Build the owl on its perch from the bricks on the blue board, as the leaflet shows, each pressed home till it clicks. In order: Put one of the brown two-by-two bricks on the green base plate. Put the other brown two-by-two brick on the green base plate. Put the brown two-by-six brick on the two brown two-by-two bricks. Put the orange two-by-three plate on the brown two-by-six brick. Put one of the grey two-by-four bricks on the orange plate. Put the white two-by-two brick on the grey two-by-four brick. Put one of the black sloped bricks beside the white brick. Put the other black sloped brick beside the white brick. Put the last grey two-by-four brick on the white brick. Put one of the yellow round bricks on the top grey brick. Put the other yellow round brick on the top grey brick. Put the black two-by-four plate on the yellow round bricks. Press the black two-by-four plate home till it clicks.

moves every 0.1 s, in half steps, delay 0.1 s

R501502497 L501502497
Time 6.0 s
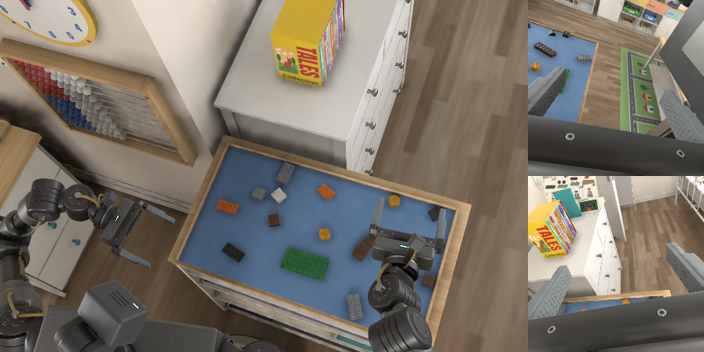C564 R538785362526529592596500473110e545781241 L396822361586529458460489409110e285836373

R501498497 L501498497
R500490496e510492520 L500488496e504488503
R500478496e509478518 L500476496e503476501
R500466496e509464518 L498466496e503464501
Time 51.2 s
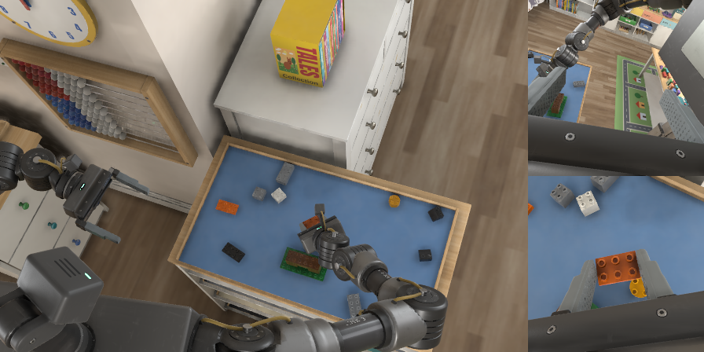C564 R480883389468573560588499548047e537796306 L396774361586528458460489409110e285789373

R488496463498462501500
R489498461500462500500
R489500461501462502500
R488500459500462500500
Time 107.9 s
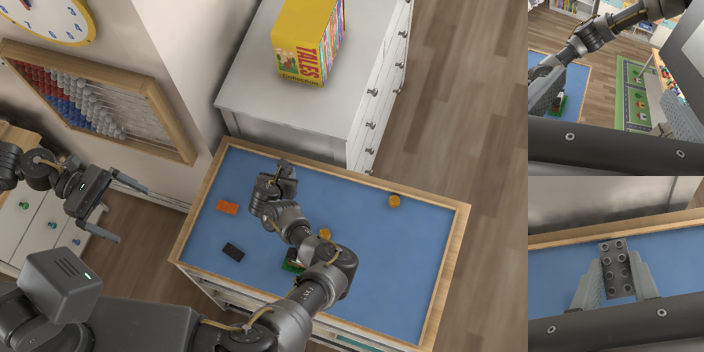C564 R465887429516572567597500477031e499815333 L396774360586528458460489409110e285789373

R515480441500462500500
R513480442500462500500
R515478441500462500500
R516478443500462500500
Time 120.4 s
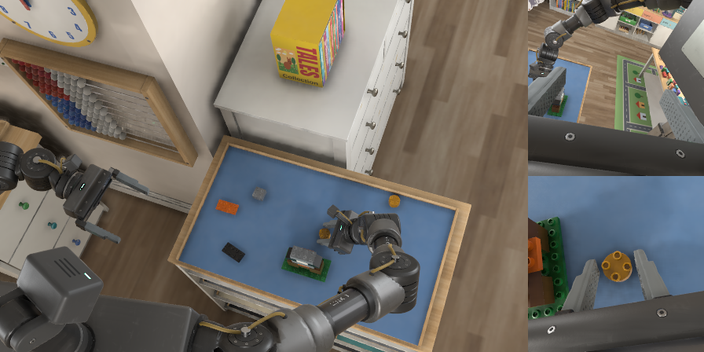C564 R487900388439576524537500593035e526799324 L396774361586528458460489409110e285789373

R498500496
hold
hold
hold
R500476496
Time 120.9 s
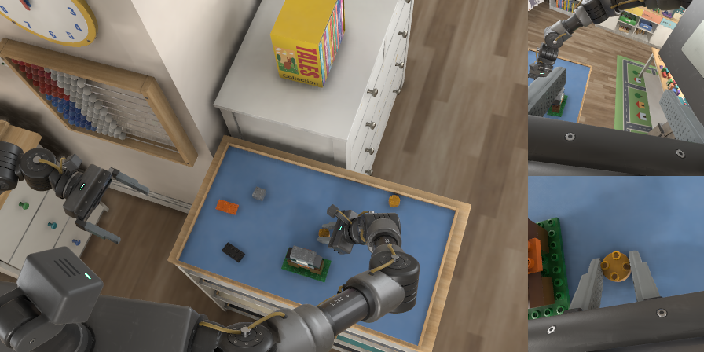C564 R487900388439576524537500593031e526799324 L396774361586528458460489409110e285789373

R499448494500502500500
R496424484500508500500
R489408470501516502500
R487402460501520502500
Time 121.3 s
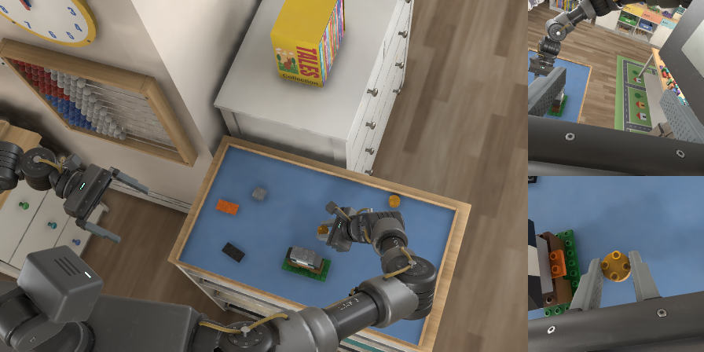C564 R486886385441576528543500590031e536791316 L396774361586528458460489409110e285789373

R486404454501524502500
R482416446501528502500
R479432441501534502500
R480466438500536500500e520480447
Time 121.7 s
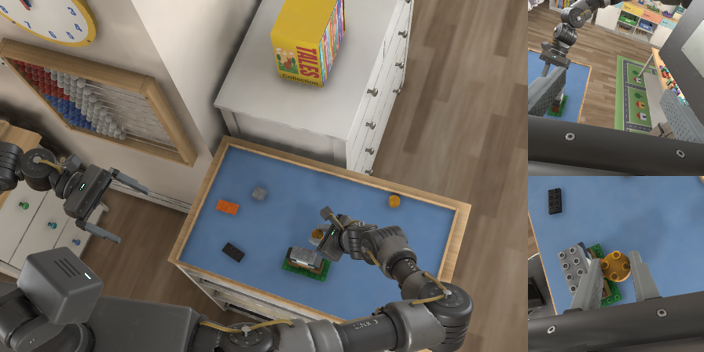C564 R483869376447576538558499582031e544783303 L396774361586528458460489409110e285789373

R482500437500534500500
R484518445501528502500
R489518461501522502500
R495512478500512500500
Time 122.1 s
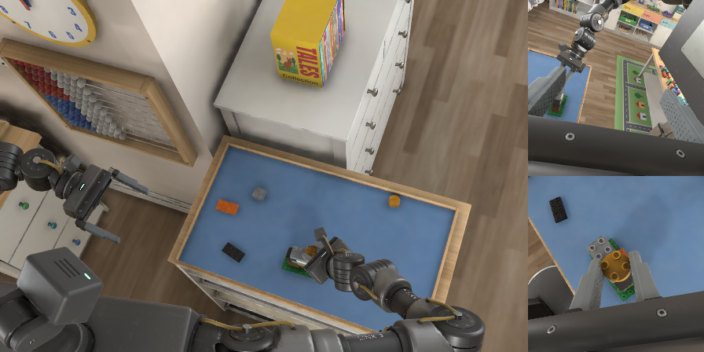C564 R480868364458576550576500565031e548781290 L396774360586528458460489409110e285789373

R497506490
hold
hold
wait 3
R502504499
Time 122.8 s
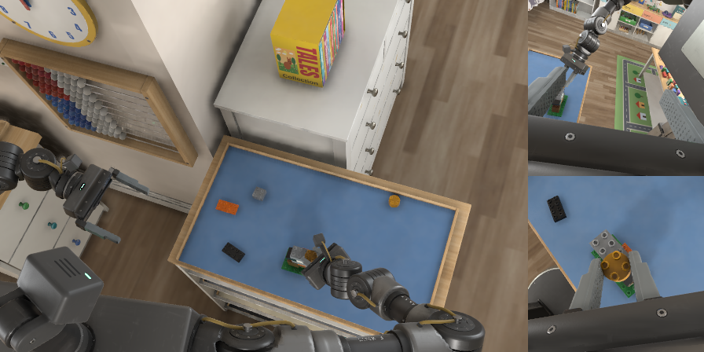C564 R480869363458576550577500564031e548782290 L396774360586528458460489409110e285789373

hold
hold
hold
R490504507
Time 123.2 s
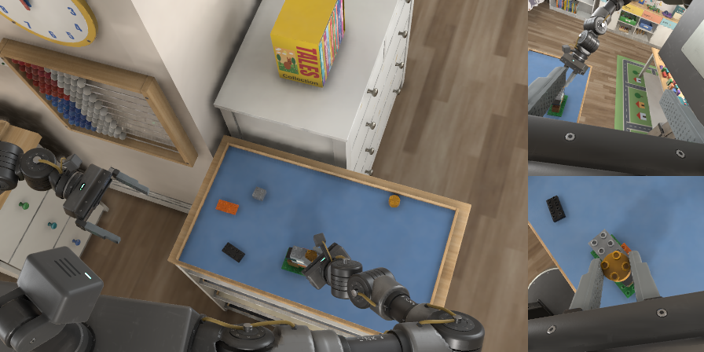C564 R480869363458576550577500564031e547782290 L396774361586528458460489409110e285789373

R484508517
R488510513
R496510504
R500510496
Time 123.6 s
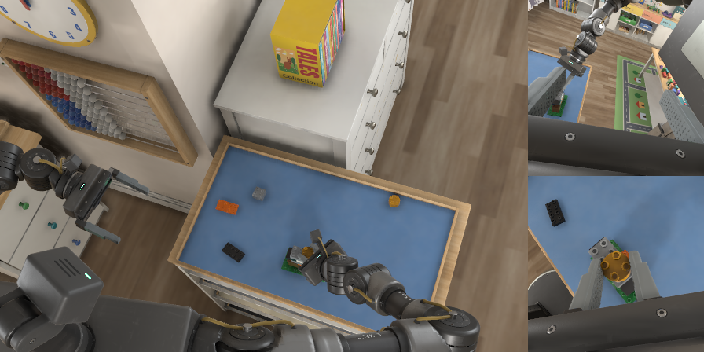C564 R477871366458576550577500564031e546784292 L396774361586528458460489409110e285789373

R500508496
R500508496
R499510498
R501512497
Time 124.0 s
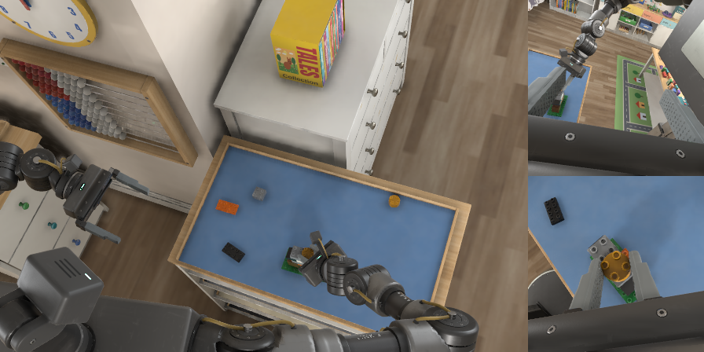C564 R477872366458576550577500564031e546785292 L396774360586528458460489409110e285789373

R501514497499500498500
R501520497
R501522497
R501518497497500499500
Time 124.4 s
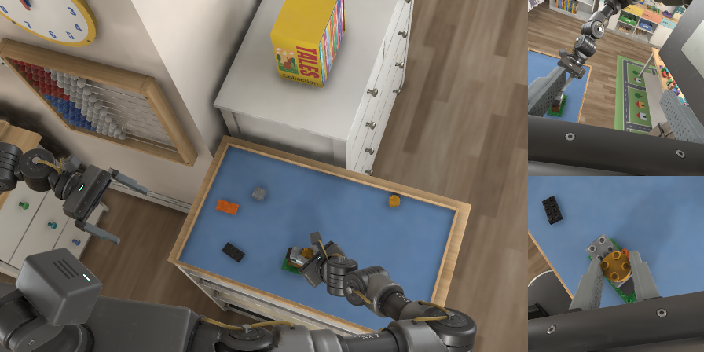C564 R477873366458576551577499564031e545786292 L395774360586528458460489409110e285789373

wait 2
R501510497
R501504497500500500515
R501502497
hold
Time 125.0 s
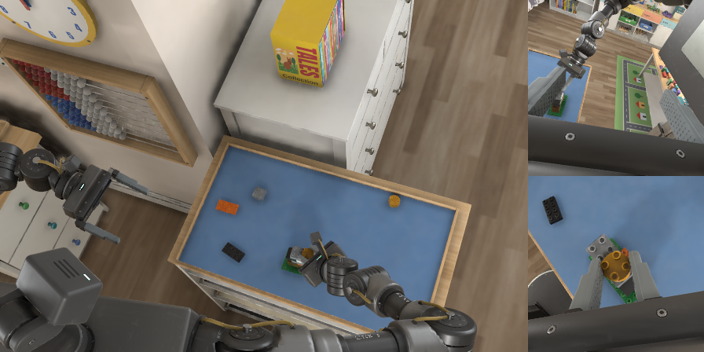C564 R478873366458576551577499564031e546786292 L396774360586528458460489409110e285789373

hold
hold
hold
hold
hold
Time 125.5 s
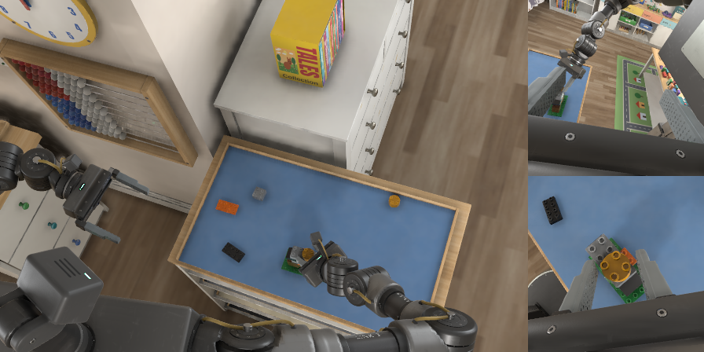C564 R478873366458576551577499564046e545786292 L396774361586528458460489409110e285789373

R502478499500500500506
R506452504500502500500
R527434518500508500500
R548432534500516500500
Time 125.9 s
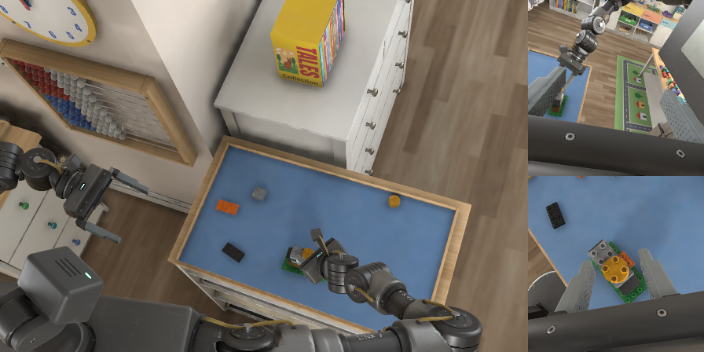C564 R479866367459576551577500563052e547783292 L396774361586528458460489409110e285789373

R570448550501522502500
R582476557501526502500
R587510562503526501500
R584536561503526501500
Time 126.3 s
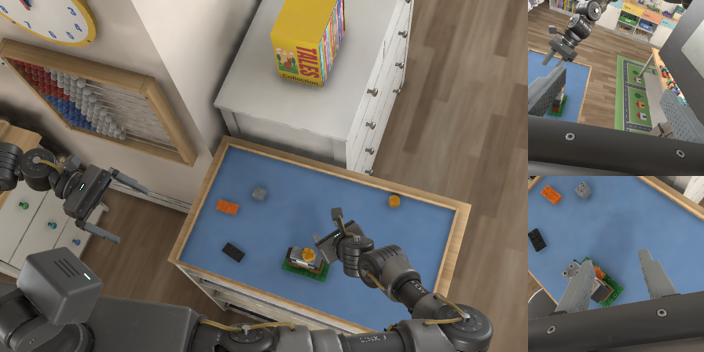C564 R493857378467575557587500550052e550775291 L396774360586528458460489409110e285789373

R581556555503526501500
R578560553503526501500e479536539
R576562554502524499500
R576562554502524499500
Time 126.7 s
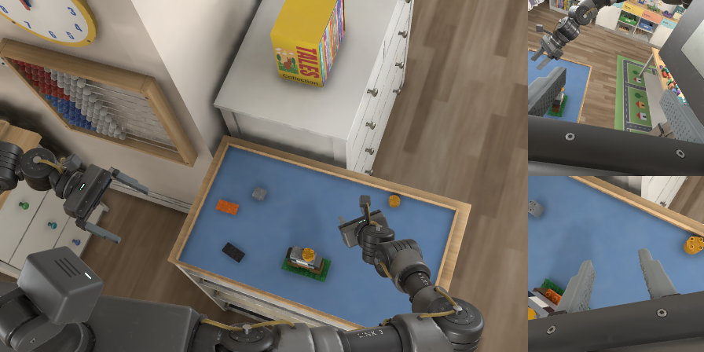C564 R513870392479574564595500531052e546782297 L396774360586528458460489409110e285789373

R575564552502526499500
R578564553502526499500
R576562554502524499500
R574560550502524499500
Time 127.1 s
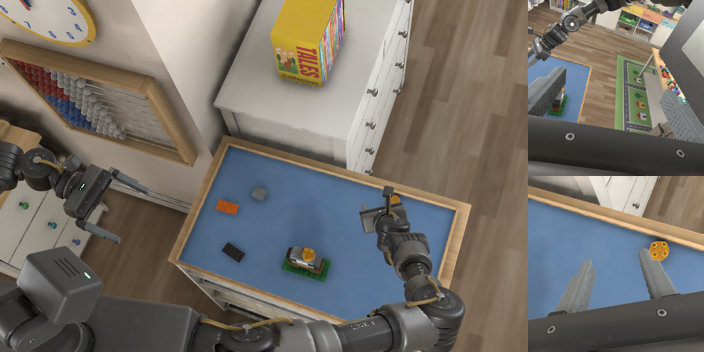C564 R529883403490574567599501514052e540792305 L396774361586529458460489409110e285789373

R564552544502522499500
R550542533502518499500
R527524518
R508508503501504497500
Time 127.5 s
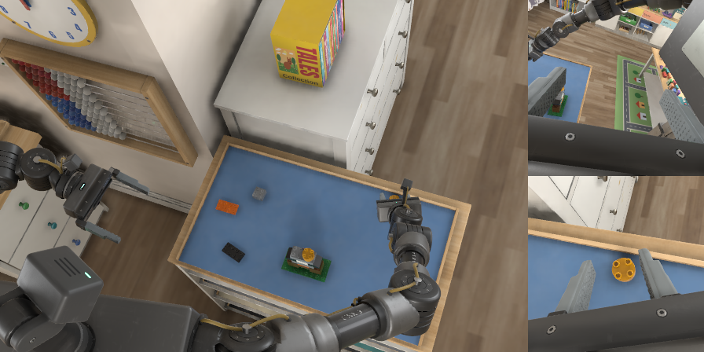C564 R539891411498573568600501502052e533798313 L396774361586529458460489409110e285789373

hold
hold
R499502498
hold
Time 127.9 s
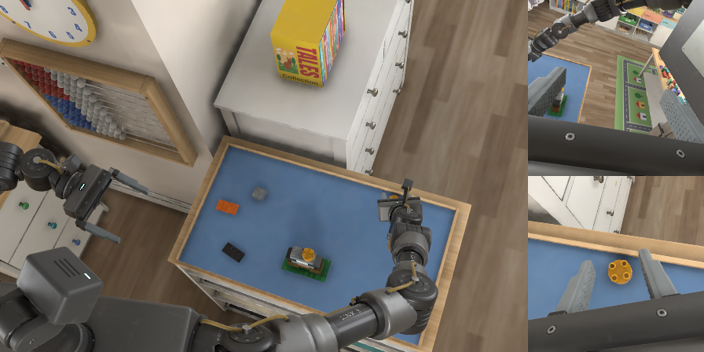C564 R540891411499573569600500502052e531799314 L396774360586528458460489409110e285789373

R499510498
R498526496
R498538496500498500500
R496540497
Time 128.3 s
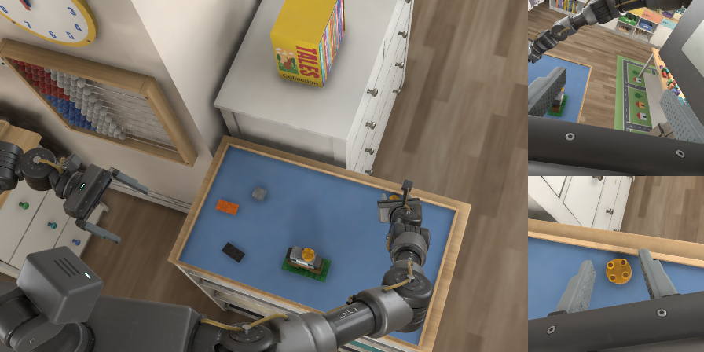C564 R540895411499573568600500502052e530801315 L396774361586528458460489409110e285789373

R498530496
hold
hold
hold
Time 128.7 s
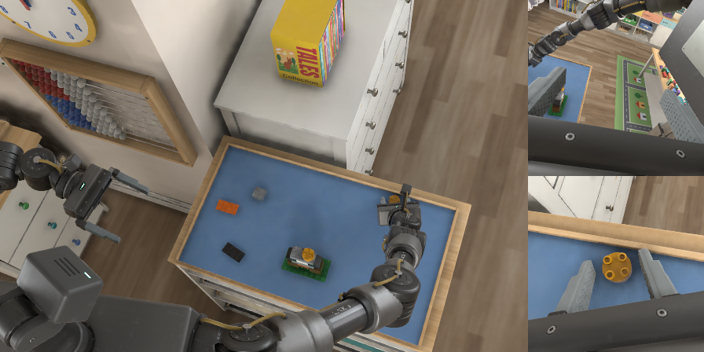C564 R539900411498573568600500503052e524805318 L396774361586528458460489409110e285789373

R500500496500500500460
R499500498500500500460
R497500499500500500460
R498498496500500500460
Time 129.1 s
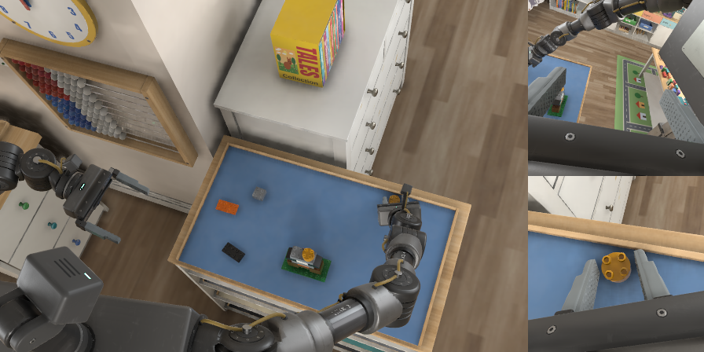C564 R540900411498573568600500503031e524805319 L396774361586528458460489409110e285789373

R498498496500500500469
hold
R498500496
hold
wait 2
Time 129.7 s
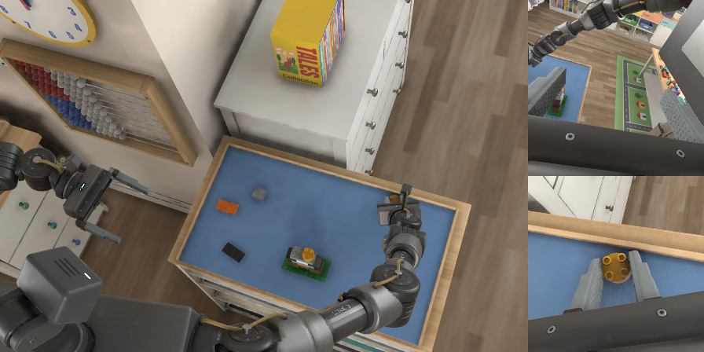C564 R539900411498573568600500503031e524805319 L396774361586528458460489409110e285789373

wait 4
R498498496
hold
hold
hold
R500476496
R498448496
R500422496
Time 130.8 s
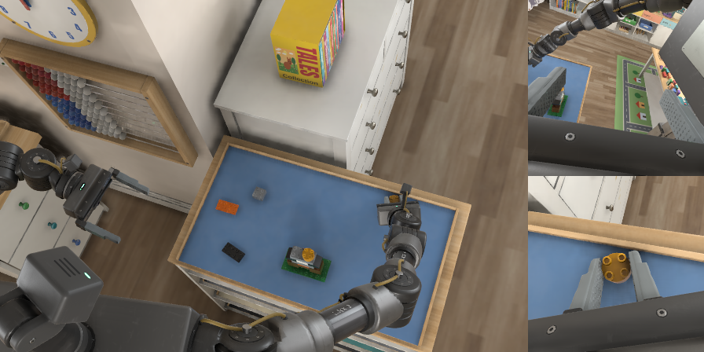C564 R540897411499573568600499502031e529801316 L396774361586528458460489409110e285789373

R498406496
R497396495
R490396494501496502500
R469410482501484502500
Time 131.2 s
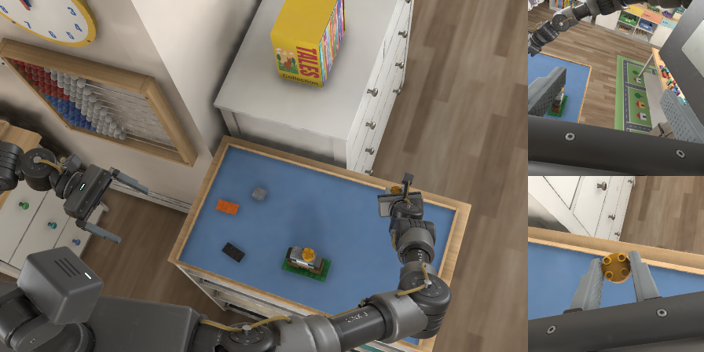C564 R539880411499573568600499502031e538791310 L396774360586528458460489409110e285789373

R447424471500474500500
R431452461498468501500
R425474457499464503500
R421492455501462502500
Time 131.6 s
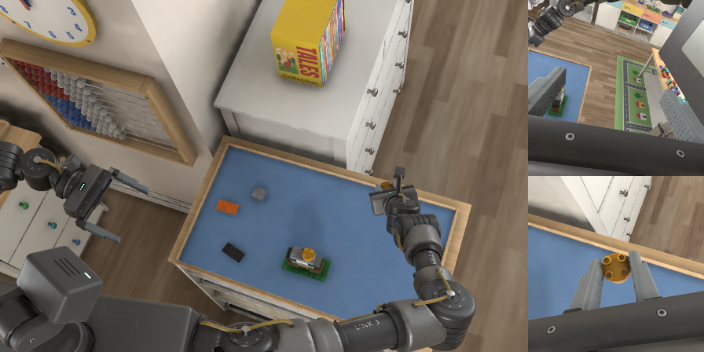C564 R528863405486573567598500521031e546780301 L396774360586528458460489409110e285789373

R421500455500462500500
R421504455500462500500
R421502455501462502500
R422502452499462503500
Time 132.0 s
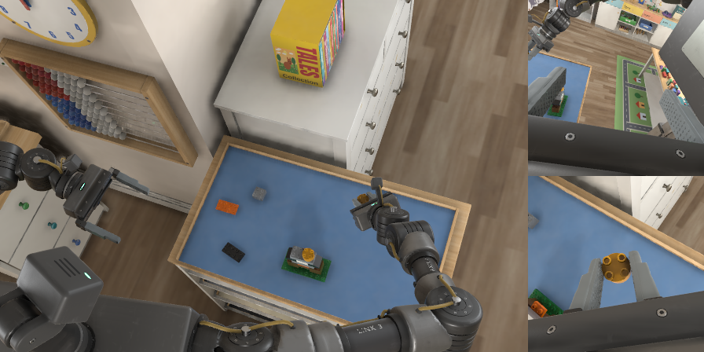C564 R514862397471573562590499543031e547779299 L396774361586528458460489409110e285789373

R424502451498464501500
R422500452500464500500
R423500454500462500500
R425500453500462500500
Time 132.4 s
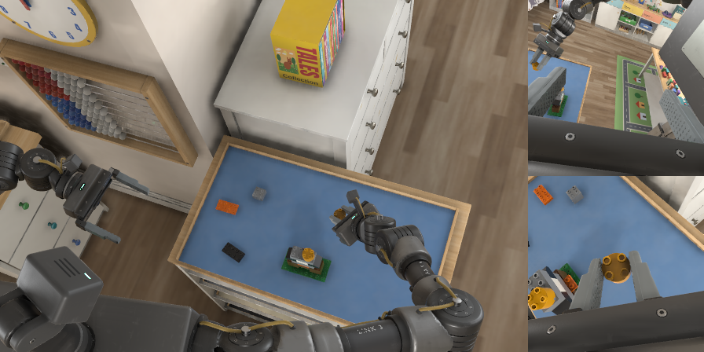C564 R497862387456573552576500565031e547778299 L396774360586528458460489409110e285789373

R424502451500464500500
R424504451500464500500
R424504451498462501500
R428508451498464501500
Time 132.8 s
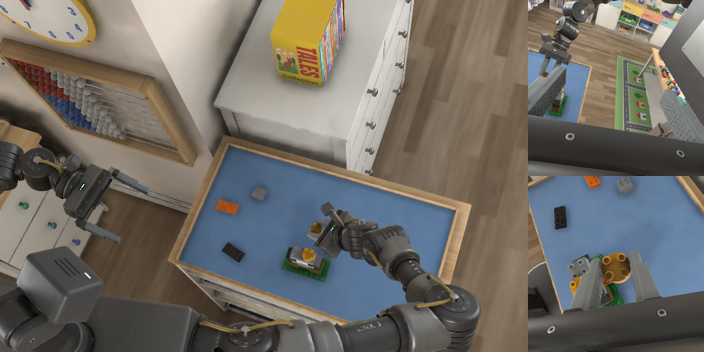C564 R480863376442573537553499585031e546780302 L396774361586528458460489409110e285789373

R435514454500468500500
R454528467500476500500e481520534
R478536482500488500500e483520529
R493526495
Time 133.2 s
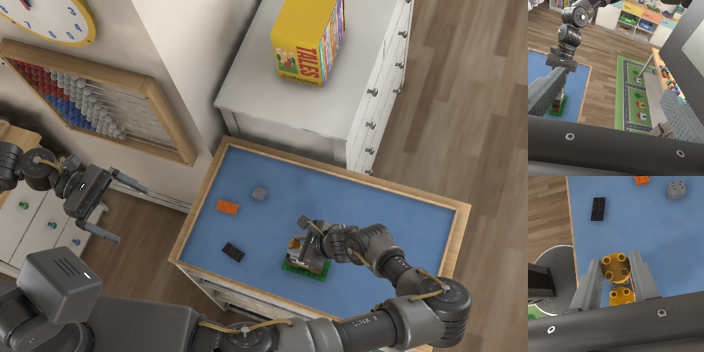C564 R468866369436573525536500593031e544783306 L396774361586528458460489409110e285789373

hold
hold
hold
R504504496500498500500
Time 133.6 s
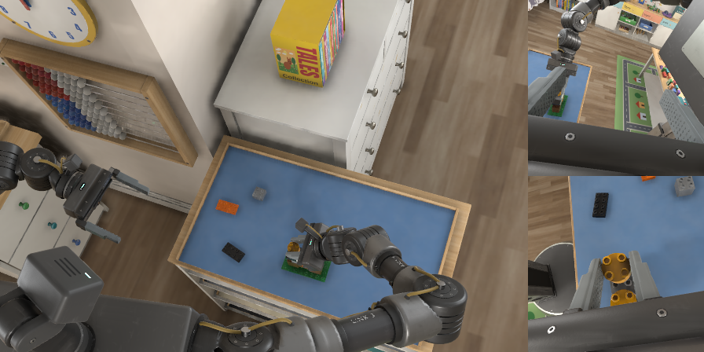C564 R468869369436573524535500594031e543784307 L396774361586528458460489409110e285789373

R510510493
R511512495
R507512496
R503510496
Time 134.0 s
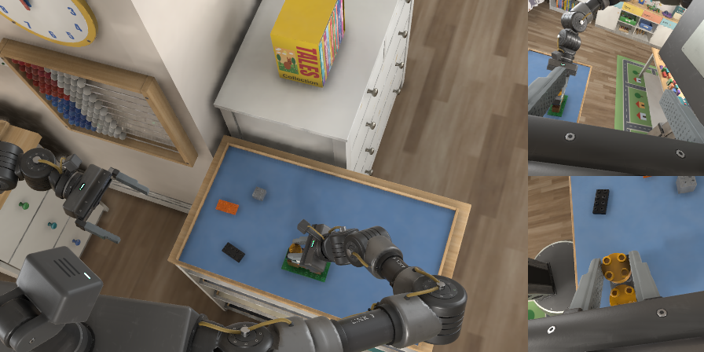C564 R469870368436573523534500594031e543784306 L396774361586528458460489409110e285789373

R500508496
R499508498
R499508498
R499510498
